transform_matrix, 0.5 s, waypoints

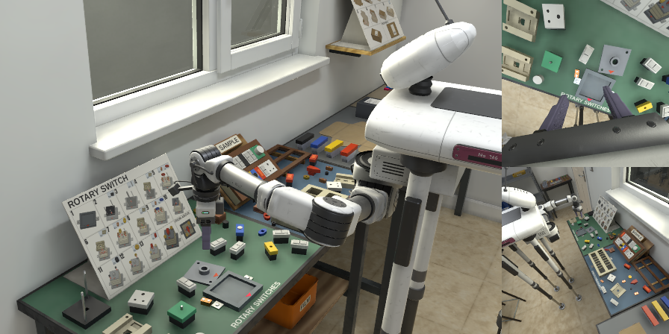R 601 276 197, 0 0 -100, 51 -86 0, 63. Base. Camera -72 1303 971, 43 -80 -42, -88 -48 3
matrix: 0.858 0.514 -0.003 0.601 0.514 -0.858 -0.003 0.276 -0.003 0.001 -1.000 0.197; gripper: 0.063
base: 0.000 0.000 0.000

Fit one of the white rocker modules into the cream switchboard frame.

matrix: 0.422 0.906 0.003 0.647 0.906 -0.422 0.002 0.286 0.003 0.002 -1.000 0.123
